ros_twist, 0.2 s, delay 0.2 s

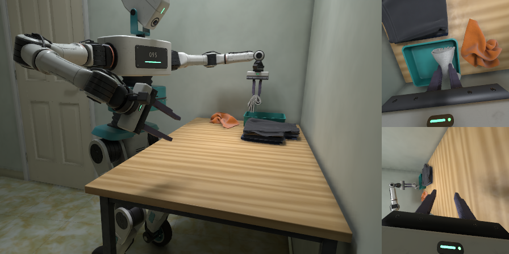R 499 -280 946, 11 86 -51, -6 -50 -86, 58. L 383 663 952, 0 0 -100, -95 -32 0, 20. Base. Camera 997 -857 1120, -58 79 -22, 80 59 2

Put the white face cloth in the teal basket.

right_twist: {linear: {x: 0.000, y: 0.000, z: 0.000}, angular: {x: 0.00, y: 0.00, z: 0.00}}
right_gripper: {position: 0.058}
left_twist: {linear: {x: -0.005, y: 0.005, z: -0.100}, angular: {x: -0.01, y: 0.00, z: 0.02}}
left_gripper: {position: 0.012}
cmd_vel: {linear: {x: 0.000, y: 0.000}, angular: {z: 0.00}}
